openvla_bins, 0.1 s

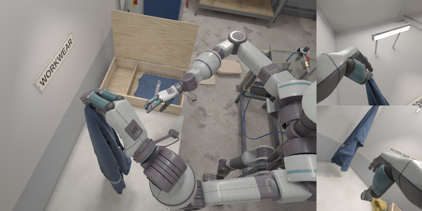R -17 23 1140, -56 65 52, -70 -3 -72, 89, tips 21 3 154, 30 113 155, 6 113 155. L -166 -11 511, -80 -35 48, 15 66 73, 0, tips 23 -53 151, 31 -72 154, 6 -70 153. Base. Camera 2146, 6 -54 -84

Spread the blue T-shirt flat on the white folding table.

128 128 128 128 128 128 192 128 128 128 128 128 128 128 128 128 126 127 129 128 123 121 0 128 128 128 128 128 128 128 128 128 128 128 128
